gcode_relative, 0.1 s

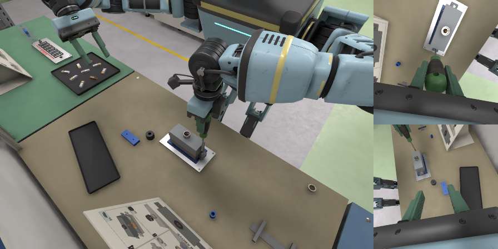R 503 -261 1165, 6 66 -75, 100 -9 1, 49. L 429 92 1057, 0 0 -100, -99 -16 0, 33. Base. Camera 731 288 1504, -47 -41 -78, -65 76 -1

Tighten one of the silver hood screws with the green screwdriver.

T2 G91 G1 X0.4 Y0.6 Z-0.6 A-0.1 B0.0 C12.2 S0.4
